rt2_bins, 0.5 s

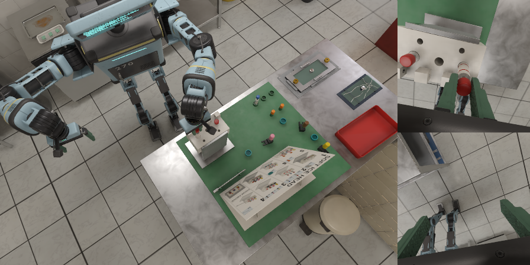R 482 -329 279, 0 0 -100, 0 -100 0, 110. L 627 135 267, -1 -1 -100, 18 -98 1, 19. Base. Camera 1001 43 1180, -37 10 -93, 40 92 -6

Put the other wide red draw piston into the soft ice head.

0 128 128 128 128 128 128 0 128 127 117 128 128 128 252 128 128 128
